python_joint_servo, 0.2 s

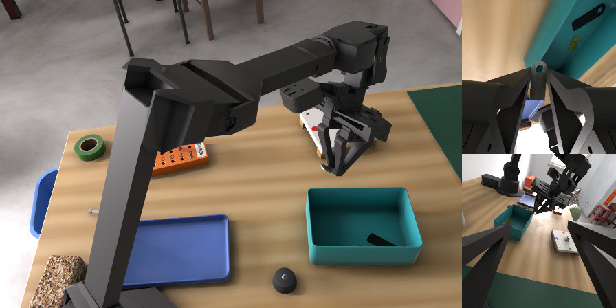R joints 26 -8 134 94 63 36, 289 -155 1016, -3 98 -22, 93 10 35, 66. L joints 53 31 73 9 100 157, 288 119 898, -36 22 -91, -91 -29 29, 17. Camera -118 275 1397, 68 1 -73, -8 -99 -9
right.servo_j([0.460, -0.144, 2.330, 1.638, 1.092, 0.625])
right.gripper.move(0.066)
left.servo_j([0.920, 0.543, 1.268, 0.156, 1.739, 2.741])
left.gripper.move(0.017)

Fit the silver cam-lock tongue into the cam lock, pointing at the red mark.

left.servo_j([0.843, 0.542, 1.250, 0.211, 1.591, 2.612])
left.gripper.move(0.007)
